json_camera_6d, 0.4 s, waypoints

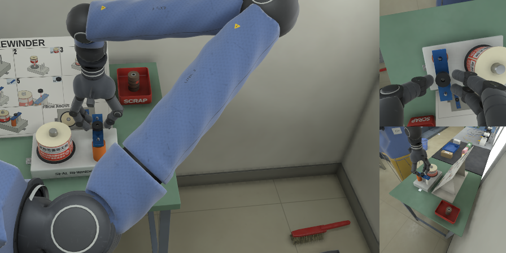R -262 -14 1463, -7 70 71, -100 -9 -1, 34, tips 0 -29 176, 15 27 178, -15 27 178. Camera 1203, 7 -70 -71
{"arm": {"position": [-0.262, -0.014, 1.463], "rotation": [-0.055, 0.708, -0.704, -0.996, -0.088, -0.010], "gripper": 0.034, "thumb": [0.000, -0.029, 0.176], "index": [0.015, 0.027, 0.178], "middle": [-0.015, 0.027, 0.178]}}

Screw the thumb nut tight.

{"arm": {"position": [-0.262, -0.015, 1.462], "rotation": [0.666, 0.560, -0.493, -0.743, 0.440, -0.504], "gripper": 0.033, "thumb": [0.000, -0.029, 0.176], "index": [0.015, 0.027, 0.178], "middle": [-0.015, 0.027, 0.178]}}
